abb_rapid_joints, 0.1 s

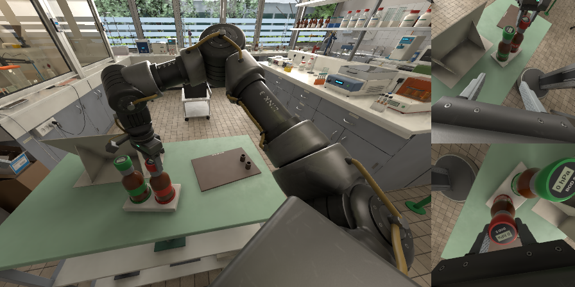R joints 119 12 -114 95 -71 26 66, 535 -112 231, 1 0 -100, 96 27 1, 51. L joints 121 31 -121 69 -53 61 -128, 625 212 343, -6 -63 -77, -100 9 0, 74. Torso joints 708. Head -39 38. Camera 116 -55 616, 60 -50 -62, -64 -77 0
T_ROB_R: MoveAbsJ [118.9,12.2,-113.7,95.1,-70.7,26.1,65.6], vmax, fine, tool0;
T_ROB_R: g_MoveTo 50.6;
T_ROB_L: MoveAbsJ [120.8,31.0,-120.7,68.6,-52.7,61.0,-128.1], vmax, fine, tool0;
T_ROB_L: g_MoveTo 73.6;
Set_torso [708.0];
Set_head [-39.5,38.5];

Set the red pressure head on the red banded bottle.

T_ROB_R: MoveAbsJ [118.7,11.9,-114.1,94.6,-70.2,26.6,92.4], vmax, fine, tool0;
T_ROB_R: g_MoveTo 38.3;
T_ROB_L: MoveAbsJ [120.8,31.0,-120.8,68.5,-52.6,61.1,-128.2], vmax, fine, tool0;
